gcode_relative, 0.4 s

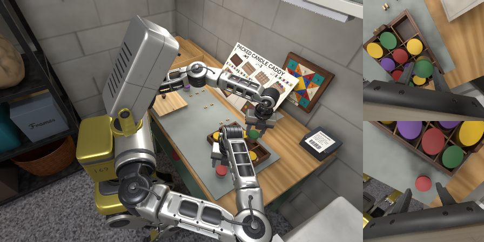R 373 -102 86, 0 0 -100, 89 -45 0, 62. L 554 1 120, 0 0 -100, 89 -45 0, 46. Base. Camera 117 -467 818, 15 65 -74, 97 -23 -1

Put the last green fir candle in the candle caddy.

T2 G91 G1 X1.0 Y-3.5 Z-4.1 A0.0 B0.0 C0.0 S36.3
